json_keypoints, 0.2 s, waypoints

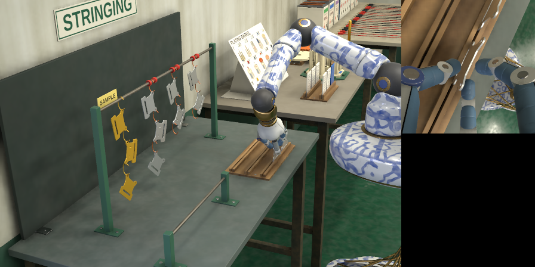R 413 66 67, 0 -54 -84, -100 0 1, 21, tips 0 -18 147, 16 9 146, -16 9 147. Base. Camera -129 1777 855, 40 -83 -38, -91 -42 -4
{"arm": {"points": [413.8, 131.3, 168.1, 433.7, 66.5, 67.0, 393.0, 66.4, 67.3], "thumb": [0.0, -18.2, 146.5], "index": [15.9, 9.2, 146.4], "middle": [-15.8, 9.4, 146.6]}, "base": [0.0, 0.0, 0.000]}

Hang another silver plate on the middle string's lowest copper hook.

{"arm": {"points": [412.6, 131.3, 155.0, 429.3, 66.6, 53.8, 395.6, 66.5, 54.0], "thumb": [0.0, -15.2, 145.5], "index": [11.9, 7.2, 144.4], "middle": [-10.8, 6.4, 144.6]}, "base": [0.0, -0.1, 0.000]}
